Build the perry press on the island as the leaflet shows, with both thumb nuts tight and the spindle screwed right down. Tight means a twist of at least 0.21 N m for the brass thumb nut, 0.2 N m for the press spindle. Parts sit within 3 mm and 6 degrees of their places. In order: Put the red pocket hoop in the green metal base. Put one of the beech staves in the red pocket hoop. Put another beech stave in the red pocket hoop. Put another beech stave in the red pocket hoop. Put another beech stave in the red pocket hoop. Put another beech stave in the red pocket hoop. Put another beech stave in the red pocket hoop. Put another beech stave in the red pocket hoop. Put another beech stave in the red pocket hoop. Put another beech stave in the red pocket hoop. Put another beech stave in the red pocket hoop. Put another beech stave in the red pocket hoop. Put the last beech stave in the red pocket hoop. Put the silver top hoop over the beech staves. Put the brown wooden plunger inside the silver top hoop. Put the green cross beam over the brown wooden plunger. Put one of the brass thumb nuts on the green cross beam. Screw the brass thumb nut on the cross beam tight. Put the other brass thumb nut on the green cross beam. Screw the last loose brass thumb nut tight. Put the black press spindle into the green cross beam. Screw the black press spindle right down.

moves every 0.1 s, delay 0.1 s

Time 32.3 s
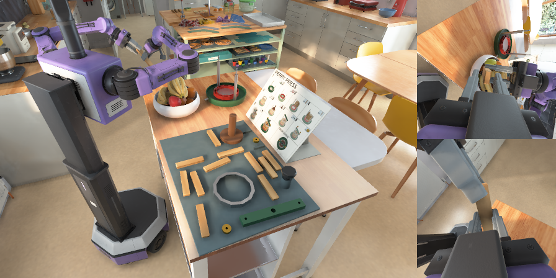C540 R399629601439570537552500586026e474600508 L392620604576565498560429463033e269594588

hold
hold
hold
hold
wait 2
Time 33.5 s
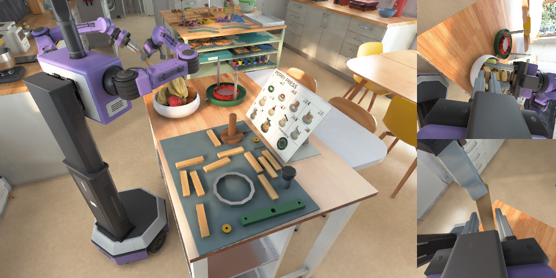C540 R399629601439570537552500586038e474600508 L392620604576565498560429463011e269594588

R502498499
R507491496500501499500 L499498500
R514480492499502499500 L496495500
R518475490497505498500 L486484501
R519479492494508497500 L471469500
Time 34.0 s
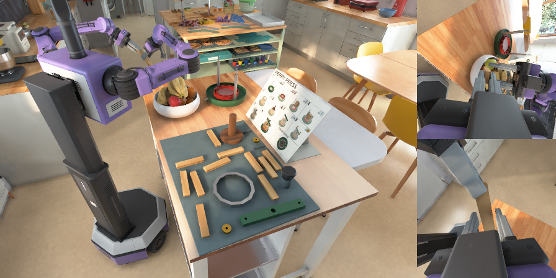C540 R401626600440571537553500585038e474598506 L392619605576565498560429463011e269594588

R517488494491512495500 L456459500
R516496497488516493500e496478498 L447458498
R515499498487517493500 L451467497
R513501498488516494500 L464480497
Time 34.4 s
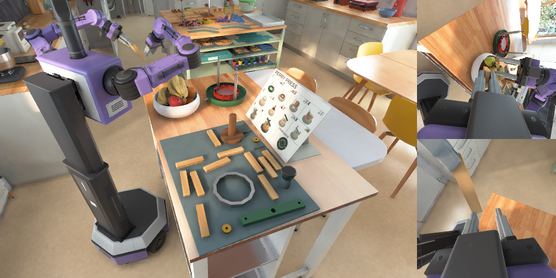C540 R407621598448577538563504578038e475591504 L380608605576565498560429463011e261595582

R511501499491512495500 L480491498
R508501499
R505501500497503498500
hold
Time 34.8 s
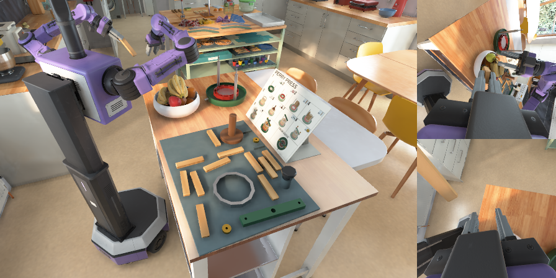C540 R411621597459584536574508566038e473585504 L370603604576565498560429463011e256598577

hold
hold
B500500499
B500500489
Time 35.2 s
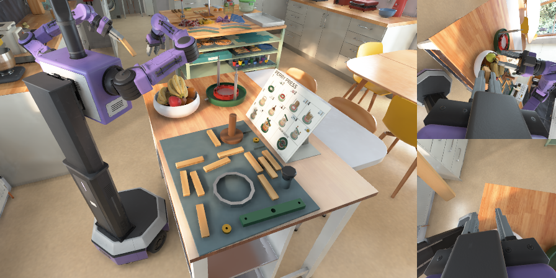C540 R411621597460585535575509566038e473585504 L370603604576565498560429463011e256598577

B500500471
R502500499 L502500499 B500500453
B500500444
B500500446
